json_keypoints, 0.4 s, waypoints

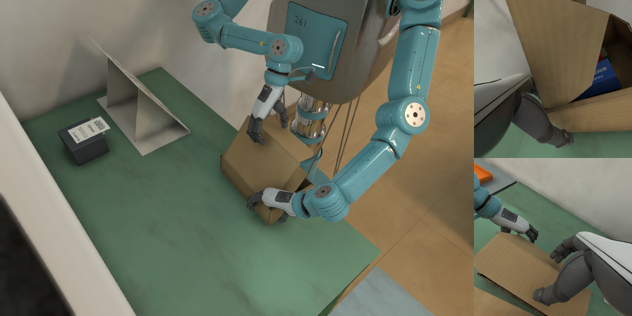R 417 92 207, -16 25 -95, 94 -24 -22, 65, tips 15 6 124, 21 86 125, 4 87 125. L 539 186 48, 3 -22 -97, -27 94 -22, 70, tips 15 -5 125, 21 -89 126, 4 -90 126. Base. Camera 1000 457 849, -51 -43 -74, -66 75 2
{"right": {"points": [436.5, 61.5, 321.5, 376.7, 102.2, 216.6, 457.3, 81.7, 197.5], "thumb": [15.1, 6.4, 124.1], "index": [20.7, 86.4, 125.2], "middle": [4.4, 87.0, 125.2]}, "left": {"points": [535.5, 213.0, 164.9, 526.9, 228.3, 37.9, 551.2, 144.3, 57.9], "thumb": [15.1, -4.7, 124.9], "index": [21.0, -89.1, 125.5], "middle": [4.3, -89.7, 125.6]}, "base": [0.0, 0.0, 0.000]}

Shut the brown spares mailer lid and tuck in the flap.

{"right": {"points": [416.9, 64.4, 293.5, 369.3, 102.7, 182.0, 450.6, 82.1, 172.2], "thumb": [15.2, 6.9, 123.8], "index": [20.6, 86.5, 125.2], "middle": [4.4, 86.4, 125.3]}, "left": {"points": [534.0, 211.8, 162.8, 525.4, 227.1, 35.9, 549.7, 142.8, 56.0], "thumb": [15.2, -5.4, 124.8], "index": [20.9, -88.4, 125.5], "middle": [4.3, -89.9, 125.6]}, "base": [0.1, 0.7, 0.000]}
